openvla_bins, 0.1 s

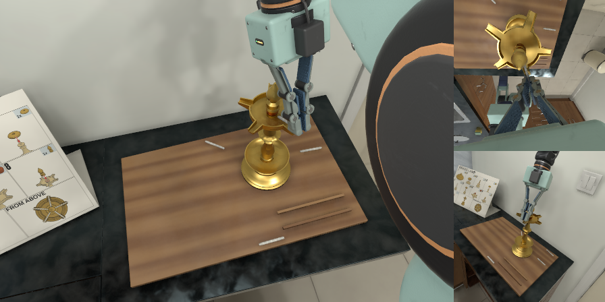R 118 -50 496, 24 76 61, 84 -47 26, 4. Base. Camera 657, -5 -55 -83

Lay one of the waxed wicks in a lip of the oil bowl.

128 128 130 128 128 128 0 128 128 128
